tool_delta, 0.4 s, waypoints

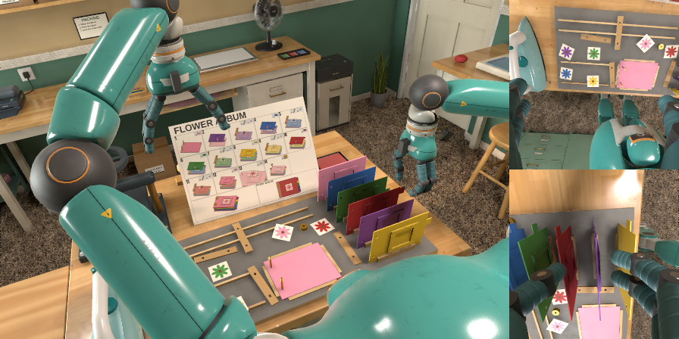R 315 573 682, -1 100 1, 34 1 -94, 45, tips 0 -38 146, 12 25 147, -12 25 147. L -165 339 603, 0 100 0, 93 0 36, 126, tips 0 75 145, 12 -74 147, -12 -74 147. Base. Camera 1638, -6 59 81, 100 10 0

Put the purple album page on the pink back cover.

R500500500500500500479t500512499i500492499m500492499 L500500500 B500500500
